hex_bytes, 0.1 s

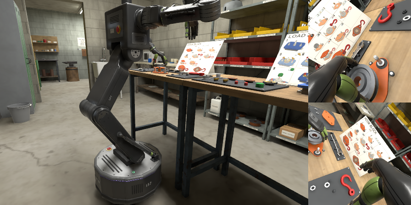R 231 -130 1206, 0 100 0, 40 0 92, 96, tips 15 -12 123, 21 106 124, 4 106 125, -13 107 122, -28 104 102. L 48 69 1495, 2 100 3, -100 2 -4, 93, tips 15 9 124, 22 -98 125, 4 -100 125, -12 -96 121, -28 -91 109. Base. Camera 996, 0 26 96, 100 -1 0

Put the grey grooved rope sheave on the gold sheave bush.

800800800800800800000800800800800800800800800800800800800800800800800802811800800800300800800800800800800800800800800800800800800800800800800
